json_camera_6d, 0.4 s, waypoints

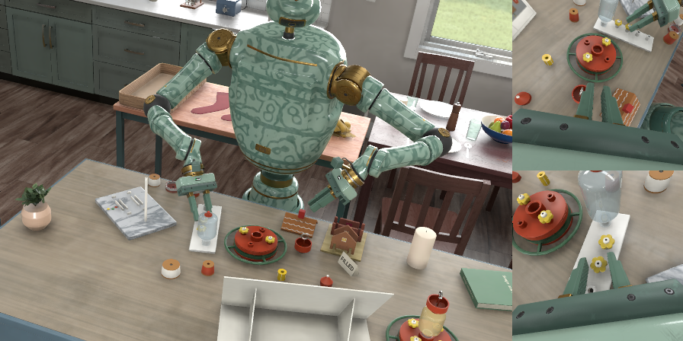R -157 134 1743, 23 95 -20, -89 13 -44, 32. L 164 99 1672, -77 60 22, -15 -50 85, 13. Base. Camera 1855, 11 -86 -50
{"right": {"position": [-0.157, 0.134, 1.743], "rotation": [0.393, -0.276, -0.877, -0.890, 0.128, -0.439], "gripper": 0.032}, "left": {"position": [0.164, 0.099, 1.672], "rotation": [-0.618, -0.626, -0.475, -0.149, -0.500, 0.853], "gripper": 0.013}, "base": [0.000, 0.000, 0.000]}

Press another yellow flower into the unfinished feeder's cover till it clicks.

{"right": {"position": [-0.157, 0.139, 1.746], "rotation": [0.393, -0.276, -0.877, -0.890, 0.127, -0.439], "gripper": 0.032}, "left": {"position": [0.164, 0.099, 1.672], "rotation": [-0.618, -0.626, -0.476, -0.149, -0.500, 0.853], "gripper": 0.013}, "base": [0.000, 0.000, 0.000]}
